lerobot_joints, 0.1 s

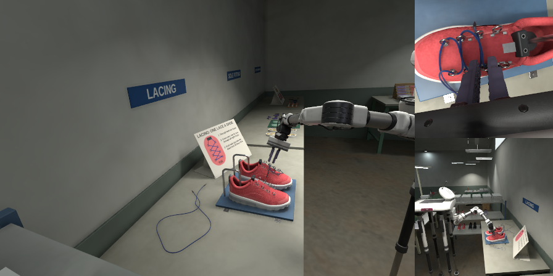R joints -37 106 105 106 104 85 16, 784 -36 142, 30 36 -88, 94 1 33, 12. Torso joints 676. Base. Camera 659 1025 639, 40 -86 -32, -92 -39 -9
{"j1.pos": -36.8, "j2.pos": 105.8, "j3.pos": 105.0, "j4.pos": 105.8, "j5.pos": 103.7, "j6.pos": 84.8, "j7.pos": 15.6, "grip.pos": 11, "t1.pos": 676.0, "forward.pos": 0.0, "left.pos": 0.0, "turn_left.pos": 0.0}

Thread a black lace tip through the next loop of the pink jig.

{"j1.pos": -36.2, "j2.pos": 105.4, "j3.pos": 105.3, "j4.pos": 106.8, "j5.pos": 106.0, "j6.pos": 84.1, "j7.pos": 11.3, "grip.pos": 17, "t1.pos": 676.0, "forward.pos": 0.0, "left.pos": 0.0, "turn_left.pos": 0.0}
